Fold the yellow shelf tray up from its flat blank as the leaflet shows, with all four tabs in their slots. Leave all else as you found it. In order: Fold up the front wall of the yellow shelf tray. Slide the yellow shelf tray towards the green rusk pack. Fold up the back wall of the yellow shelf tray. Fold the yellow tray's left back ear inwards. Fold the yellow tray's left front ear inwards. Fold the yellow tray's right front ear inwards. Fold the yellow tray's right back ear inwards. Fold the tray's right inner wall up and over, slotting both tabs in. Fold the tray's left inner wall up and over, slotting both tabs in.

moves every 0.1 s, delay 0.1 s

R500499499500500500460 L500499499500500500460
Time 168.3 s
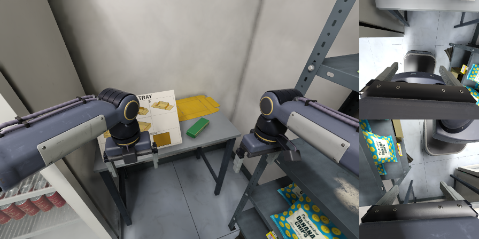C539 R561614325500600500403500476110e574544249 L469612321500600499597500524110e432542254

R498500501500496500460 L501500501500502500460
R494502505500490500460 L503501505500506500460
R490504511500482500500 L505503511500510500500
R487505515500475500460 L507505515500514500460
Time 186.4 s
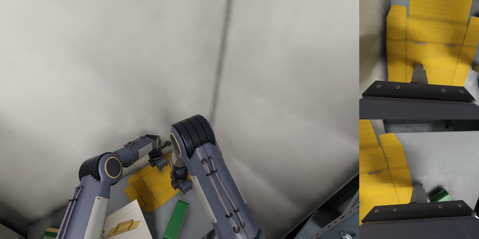C539 R506702349506599491558489419000e510575319 L478702381512599498562491422000e446607318

R494501507
R495501506
R498500503500500501500
R498499503498501505500
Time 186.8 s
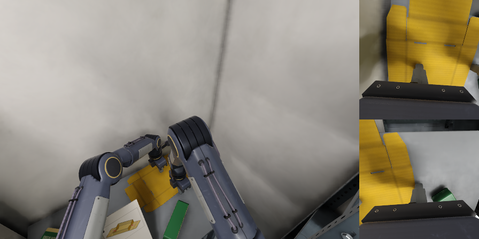C539 R505702351506599490558489419000e509575319 L478702381512599498562491422000e446607318

R498498503495501509500
R498497503493501511500
R498496502494501510500
R498494502497497507500
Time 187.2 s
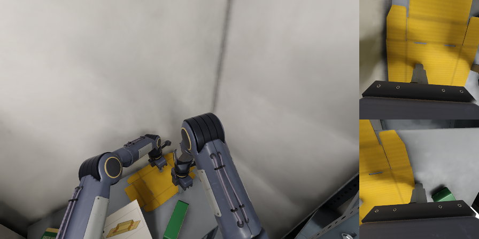C539 R504702351494598481558488419000e520576325 L478702381512599499562491422000e446607317

R498492502499492503500
R497490503502493500500
R496487505505497499500
R493485507509500498500
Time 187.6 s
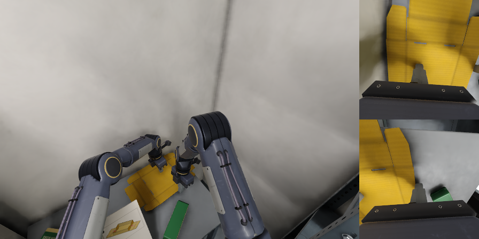C539 R504699351494598482564490424000e521574324 L478702381512599499562492422000e446607317

R492485510511501498500
R489487512513502500500
R487491515515502503500
R485496517517501505500 L501508496
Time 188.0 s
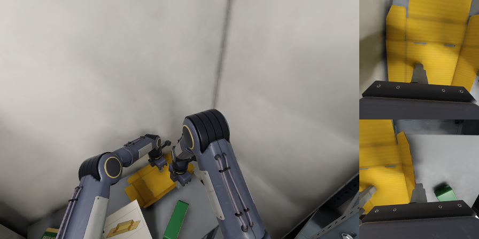C539 R501694356495600499563502422000e518568318 L477702382512599499562492422000e446607318

R483502519517501508500
R485506518516501510500
R487507517516501511500
R489510513514500510500
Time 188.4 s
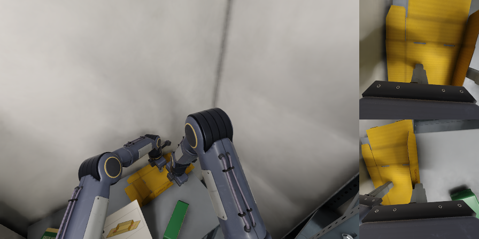C539 R495696363482596522560528425000e521569320 L478702382512599499562492422000e446607317

R492512510511500509500
R496511505506500505500
R500507500501500501540
R505499494495500496540
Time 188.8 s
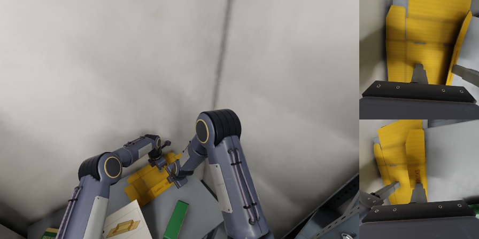C539 R493699366475591532557541428000e527573325 L477702382512599500562492422000e446607318

R510489488489500491540
R513477483487500489540e475479471
R512470484488500490540
R509478488492500493526
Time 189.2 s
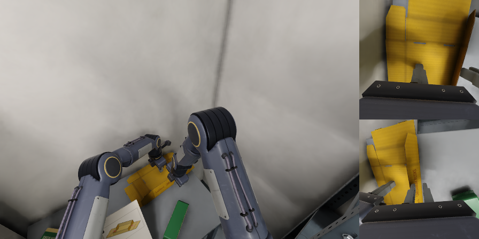C539 R497691360486598517561522424033e519565315 L478702382512599499562492422000e446606317

R505491495
R502498498499500499500
R500499499
hold
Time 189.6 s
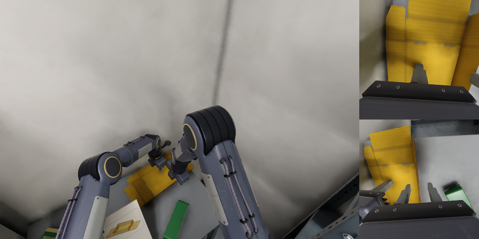C540 R498689359489598514561518423045e518563313 L478702382512599499562492422000e446606317

hold
hold
R498511504503500502473 L500496497
R496522507505499504500 L499487499
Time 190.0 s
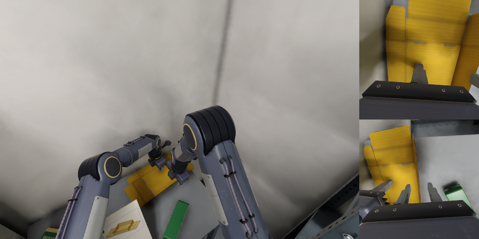C540 R498690360488598515561519423045e519564314 L478701381512599499562491422000e446606317

R496524506504499504500 L499486501
R497516503
R498508501 L500497498
R499502500
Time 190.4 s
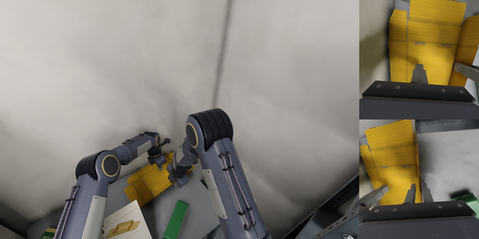C540 R497698361485597519561524424018e520570319 L477698381512599498562491422000e445604316

hold
R500500499500500500482
hold
hold
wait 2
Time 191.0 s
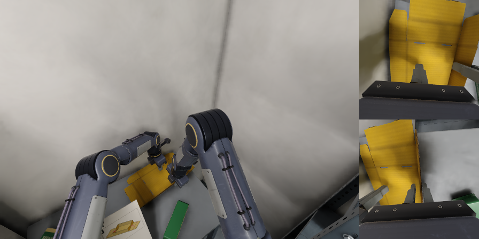C540 R496698361485597519561524424008e520570319 L477698381512599498562491422000e445604316

hold
R501500498
R505500495500501500500 L498500501502501502500
R510500492500502500500 L497500503503502504500
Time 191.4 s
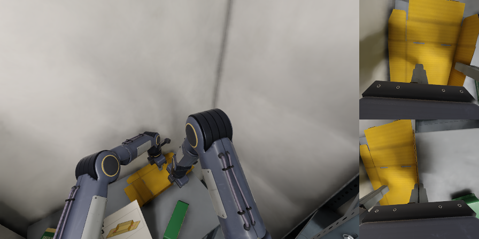C540 R497698361485597519561524424001e520570319 L477698381512599499562491422000e445604316

R516500487500503500500 L497499504504503505500
R521500483500504500500 L497500504504503505500
R524500481500504500500 L496500504504503505500
R524500481500504500500 L496500504504503505500
